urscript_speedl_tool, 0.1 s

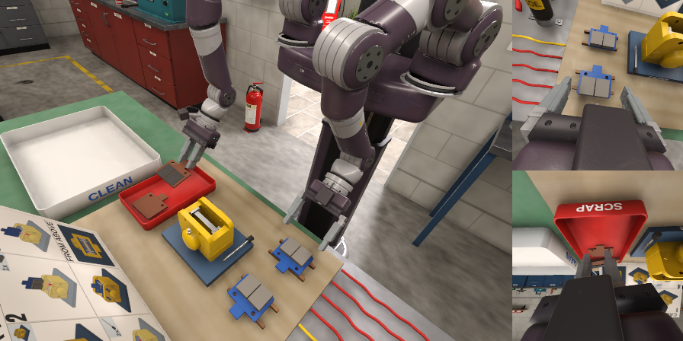R -171 498 594, -44 81 -39, 77 12 -62, 26. L 153 512 370, -51 68 -53, -72 0 69, 94. Base. Camera 602, 5 66 75, 100 -7 0

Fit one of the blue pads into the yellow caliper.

speedl(in_tool([0.044, 0.018, 0.049, 0.00, 0.00, 0.00]), a=5) # right
rq_move(255) # right
speedl(in_tool([-0.018, -0.007, 0.079, 0.00, 0.00, 0.00]), a=5) # left
rq_move(0) # left
set_base([0.000, 0.000, 0.00])
